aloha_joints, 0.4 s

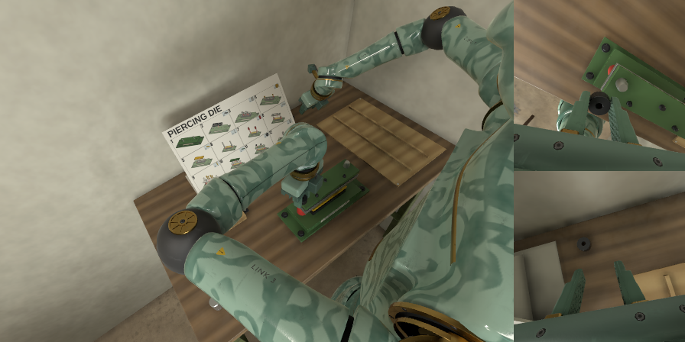R joints 93 52 -119 84 -134 53 -123, 584 -397 93, 46 -16 -87, -32 -95 0, 42. L joints 92 10 -100 106 114 -97 128, 357 -18 164, 0 1 -100, 2 -100 -1, 27. Torso joints 388. Base. Camera 156 298 779, 46 -41 -79, -77 -63 -12
[1.608, 0.170, -1.748, 1.851, 1.987, -1.696, 2.228, 0.24, 1.627, 0.905, -2.084, 1.473, -2.339, 0.917, -2.143, 0.38, 0.388, 0.000, 0.000, 0.000]

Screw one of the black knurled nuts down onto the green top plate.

[1.618, -0.010, -1.780, 1.716, 2.000, -1.640, 2.461, 0.00, 1.483, 0.794, -2.037, 1.184, -2.155, 0.589, -2.398, 0.38, 0.388, 0.000, 0.000, 0.000]
